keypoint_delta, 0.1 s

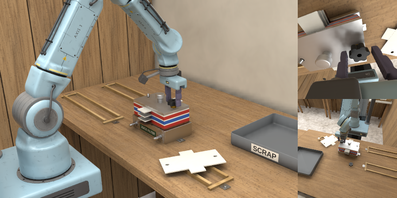R 46 495 1329, 1 100 0, 52 0 -85, 47. Base. Camera 634, -2 35 94, 100 5 0

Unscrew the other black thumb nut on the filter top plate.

R510500504533500509469500490
